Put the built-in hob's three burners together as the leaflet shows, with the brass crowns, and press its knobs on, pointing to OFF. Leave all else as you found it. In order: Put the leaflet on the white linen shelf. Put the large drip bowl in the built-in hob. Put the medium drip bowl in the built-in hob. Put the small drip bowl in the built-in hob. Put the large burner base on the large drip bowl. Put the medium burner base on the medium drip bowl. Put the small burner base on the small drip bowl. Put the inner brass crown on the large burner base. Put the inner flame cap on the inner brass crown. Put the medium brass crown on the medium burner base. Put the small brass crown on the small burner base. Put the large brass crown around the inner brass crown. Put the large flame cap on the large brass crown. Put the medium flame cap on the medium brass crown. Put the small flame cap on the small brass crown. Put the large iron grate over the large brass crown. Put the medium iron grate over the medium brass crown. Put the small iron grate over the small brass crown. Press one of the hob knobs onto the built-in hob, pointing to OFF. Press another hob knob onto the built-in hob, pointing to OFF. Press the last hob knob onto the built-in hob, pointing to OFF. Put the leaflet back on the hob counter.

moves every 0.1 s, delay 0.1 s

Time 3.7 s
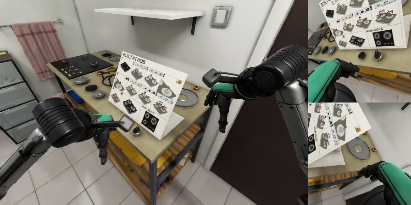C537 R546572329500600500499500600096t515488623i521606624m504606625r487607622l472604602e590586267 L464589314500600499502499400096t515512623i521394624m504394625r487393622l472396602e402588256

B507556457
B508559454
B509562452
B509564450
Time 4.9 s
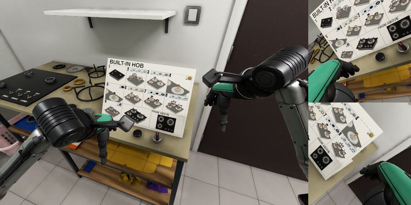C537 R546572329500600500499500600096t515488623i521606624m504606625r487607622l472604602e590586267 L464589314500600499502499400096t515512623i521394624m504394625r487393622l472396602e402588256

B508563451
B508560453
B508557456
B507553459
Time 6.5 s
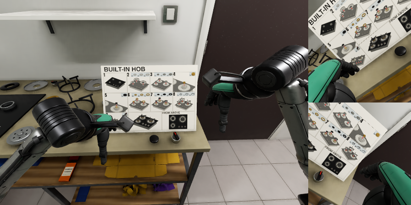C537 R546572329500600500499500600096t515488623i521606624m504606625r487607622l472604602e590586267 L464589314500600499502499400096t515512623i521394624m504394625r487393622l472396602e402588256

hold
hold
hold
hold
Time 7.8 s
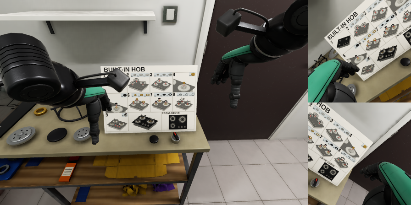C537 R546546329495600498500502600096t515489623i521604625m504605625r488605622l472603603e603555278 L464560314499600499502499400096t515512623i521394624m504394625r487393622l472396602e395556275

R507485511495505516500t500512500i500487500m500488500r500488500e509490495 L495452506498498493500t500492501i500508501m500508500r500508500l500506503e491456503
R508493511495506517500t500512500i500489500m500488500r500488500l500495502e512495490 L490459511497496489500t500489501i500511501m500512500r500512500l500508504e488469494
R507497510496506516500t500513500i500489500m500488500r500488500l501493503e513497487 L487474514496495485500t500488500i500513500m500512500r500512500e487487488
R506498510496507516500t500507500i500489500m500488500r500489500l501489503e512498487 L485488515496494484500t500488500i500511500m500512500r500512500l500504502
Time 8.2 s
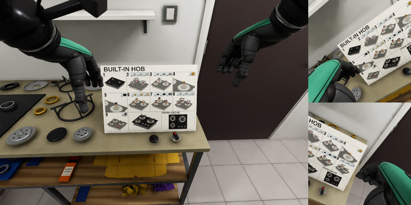C537 R549540334470595492508511599065t515506624i521587626m504587625r488587622l472594607e607551274 L461541318515599495507494400080t515501624i521406625m504405625r488405622l472403606e390543274

R506498510496507516500t501516499m500497500r500495500e509502489 L484496515496493483500t500487500i500512500m500512500r500512500l501507503
R507499510497507516500t500501500i500499500m500499500l500497500 L484498515497493483500t500493500i500511500m500512500r500511500l501512503
R507498510497508516500t500505500i500496500m500497500r500498500l500496500 L485498516497493483500t500484499m500503500r500505500
R507499509497508516500t501524495i500485498m500489498 L485499515497493484500t500499500i500501500m500501500l500502500
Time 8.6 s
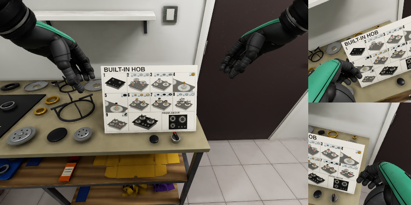C537 R551539338450586491514518597051t516515624i521580625m504583625r488582622l473586609e610553270 L456539324536593492513487402056t515490624i521419625m504418625r488418622l473413609e386547267

R507499509497508516500t499500500i500499500m500498500l500498500 L485499515498492484500t500495500i500504500m500503500r500502500l500503500
R506499509498508515500m500501500l500499500 L485499514498491484500t502476495i500515498m500511498
R506499509498509515500t499486502 L486498514498491483500t499500500i500501500m500502500l500502500
R506499509498509516500 L486499514499491483500l500501500
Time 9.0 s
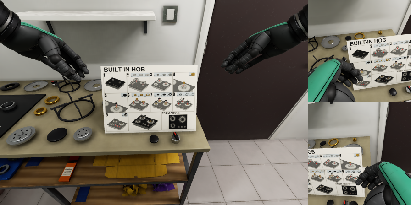C537 R553538342430572496521526594045t515518624i521578625m504579625r488580622l473582609e611558267 L451539330558581495521478405031t516473623i521429625m504424624r488420622l473417610e382550261

R506499509498509516500 L486499514499491484500t499514502m500496501
R505499508498509515500 L486499514499491484500
R505499508499510515500 L486499514499490484500i500499500
R505500508499510516500 L486500514500489484500i500499500
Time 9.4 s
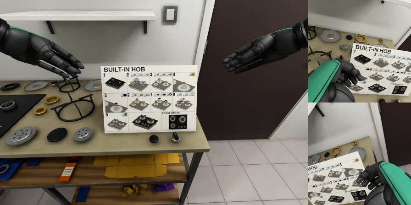C537 R555537347416553505527534590049t515515624i521579625m504579625r488580622l473582609e612563263 L445538337577564502527471408049t515485624i521421625m504421625r488420622l473418609e379554255

R505500508499511516500 L486499513500489484500
R505499508500511515500 L486499513500489484500
R505499508500511514500 L487499513500489484500
R504500508500510514500 L488500513501489484500
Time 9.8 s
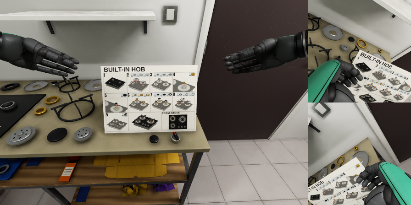C537 R557536351408533519532541585049t515515624i521579625m504579625r488580622l473582609e611569259 L440537343588544516534463414050t515486624i521421625m504421625r488420622l473418609e378557250

R503500506500508511500 L488500512501489485500
R502499504500506508500 L489500511501489486500
L491499509501491488500
R500500500500501501500 L494499507501494492500
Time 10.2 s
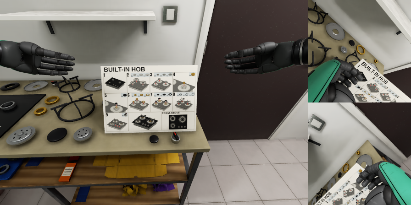C537 R558535354406519530535546582049t515515624i521579625m504579625r488580622l473582609e610572257 L435536349592524531539456419050t515486624i521421625m504421625r488420622l473418609e377560245

R500500500 L497500504501496496500
hold
L500499500500500500500
hold
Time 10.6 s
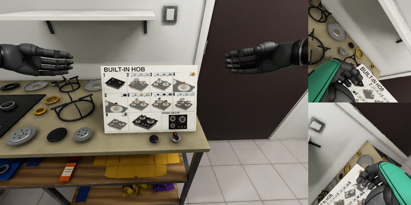C537 R558535354406519530535546581049t515515624i521579625m504579625r488580622l473582609e610572257 L434535351592519535540454421050t515486624i521421625m504421625r488420622l473418609e377560245

hold
R500500500 L500501500
R500501500 Le499497498
Re501497496 Le499494496
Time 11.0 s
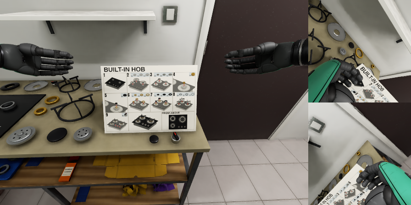C537 R558536354406519530535546581049t515515624i521579625m504579625r488580622l473582609e610572257 L434536351592519535540454421050t515486624i521421625m504421625r488420622l473418609e377560245

Re500494493 L500500500e500492495
Re499492492 Le501491494
R500500500e498491491 L500501499e501490493
Re497490490 Le502488492
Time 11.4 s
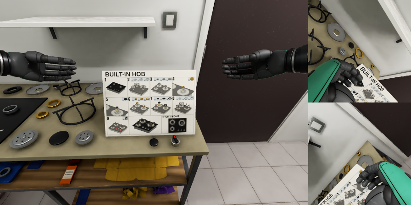C536 R558541356406519530535546582049t515515624i521579625m504579625r488580622l473582609e610575256 L434541353592519535540454420050t515486624i521421625m504421625r488420622l473418609e377562244

Re496489489 Le502487492
Re496488489 Le502486492
R500501500e497488489 Le502486493
Re497487490 Le502486493
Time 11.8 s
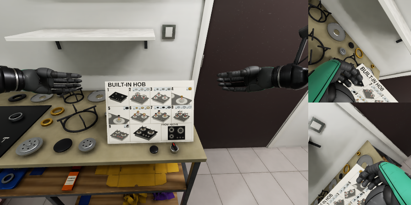C534 R558551359406519530535546582049t515515624i521579625m504579625r488580622l473582609e608579255 L434551356592518535540454420050t515486624i521421625m504421625r488420622l473418609e378566245

R500500501e496487490 Le503486494
Re496488491 L500500501e503487495
R500499500e497489492 Le502489496
Re498492494 L500500500e502491496
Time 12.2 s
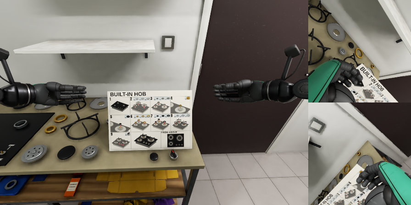C532 R558560362406519530535546582049t515515624i521579625m504579625r488580622l473582609e607583254 L434560359592518535540454420050t515486624i521421625m504421625r488420622l473418609e379569245

Re498494495 Le501493497
R500499500500500501500
hold
hold
